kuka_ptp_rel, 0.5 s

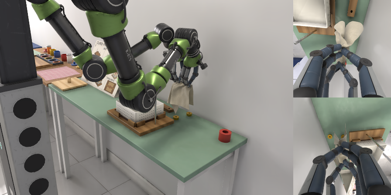R joints -12 18 106 -3 -84 -163, 604 -98 213, 0 15 -99, -100 5 0, 0, tips 0 -5 146, 12 7 146, -12 4 148. L joints -25 24 96 -8 -81 -156, 607 -30 213, -1 -15 -99, 100 -5 0, 0, tips 0 7 146, 12 -9 146, -12 -5 147. Torso joints 657. Base. Camera -302 -860 631, 60 70 -39, 76 -65 1

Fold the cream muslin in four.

R: PTP_REL {A1 0.23, A2 -0.07, A3 0.06, A4 0.22, A5 0.03, A6 -0.14}
L: PTP_REL {A1 -0.19, A2 0.11, A3 -0.18, A4 -0.19, A5 0.01, A6 0.13}
SET_base({forward 8.3, left 118.8, turn_left 0.01})
